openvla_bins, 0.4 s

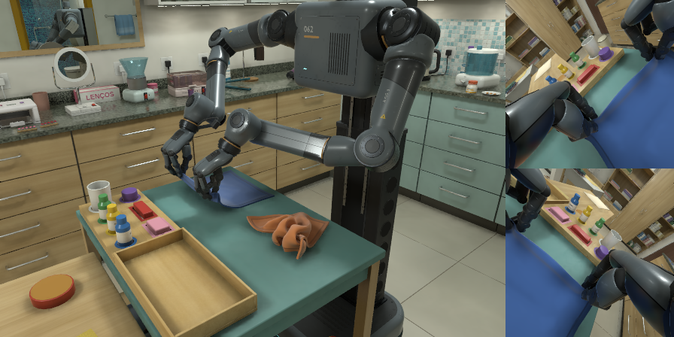R -233 13 1221, 1 92 39, -73 28 -63, 0, tips 16 34 123, 24 48 124, 6 48 125, -14 43 56. L -124 70 1084, 2 91 40, 92 -17 35, 0, tips 16 -33 124, 24 -50 125, 6 -49 124, -14 -43 56. Base. Camera 544, -2 -92 -39

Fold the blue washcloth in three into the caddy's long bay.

129 106 108 126 126 130 0 128 128 128 128 128 128 128 128 128 128 128 128 129 106 108 126 125 131 0 128 128 128 128 128 128 128 128 128 128 128 128 128 128 128
